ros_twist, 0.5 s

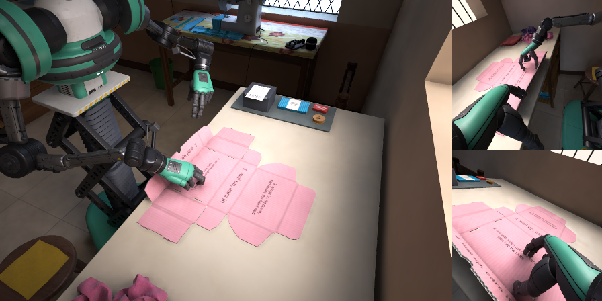R 442 -100 19, -4 34 -94, 97 24 5, 57, tips 16 8 124, 24 79 125, 6 80 125, -10 40 66, -21 39 59. L 320 164 115, -26 -18 -95, -65 76 4, 96, tips 15 12 123, 23 -106 124, 6 -106 125, -10 -40 66, -21 -39 60. Base. Camera 805 -620 697, -30 69 -66, 92 40 0

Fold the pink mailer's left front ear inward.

right_twist: {linear: {x: 0.000, y: 0.000, z: 0.000}, angular: {x: 0.00, y: 0.00, z: 0.00}}
right_gripper: {position: 0.048}
right_thumb: {thumb_x: -0.002, thumb_y: 0.029, thumb_z: 0.001}
right_index: {index_x: 0.000, index_y: 0.000, index_z: 0.000}
right_middle: {middle_x: -0.001, middle_y: -0.004, middle_z: -0.001}
right_ring: {ring_x: 0.000, ring_y: 0.000, ring_z: 0.000}
right_little: {little_x: 0.000, little_y: 0.000, little_z: 0.000}
left_twist: {linear: {x: 0.000, y: 0.000, z: 0.000}, angular: {x: 0.00, y: 0.00, z: 0.00}}
left_gripper: {position: 0.096}
left_thumb: {thumb_x: 0.000, thumb_y: 0.000, thumb_z: 0.000}
left_index: {index_x: 0.000, index_y: 0.000, index_z: 0.000}
left_middle: {middle_x: 0.000, middle_y: 0.000, middle_z: 0.000}
left_ring: {ring_x: 0.000, ring_y: 0.000, ring_z: 0.000}
left_little: {little_x: 0.000, little_y: 0.000, little_z: 0.000}
cmd_vel: {linear: {x: 0.000, y: 0.000}, angular: {z: 0.000}}
